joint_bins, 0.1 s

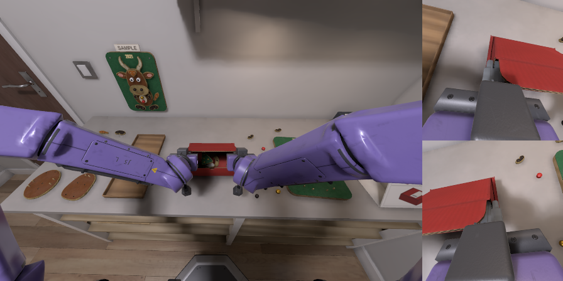R joints 163 -3 30 136 -116 -40 156, 489 -101 120, 79 0 -62, 0 -100 0, 2. L joints 145 21 42 135 -107 -66 141, 488 93 119, 78 0 -62, 0 -100 0, 2. Torso joints 644. Base. Head 0 45. Camera 132 0 563, 71 0 -71, 0 -100 0

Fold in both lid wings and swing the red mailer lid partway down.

128 128 128 128 128 128 128 0 128 128 128 128 128 128 128 0 128 128 128 128 128 128
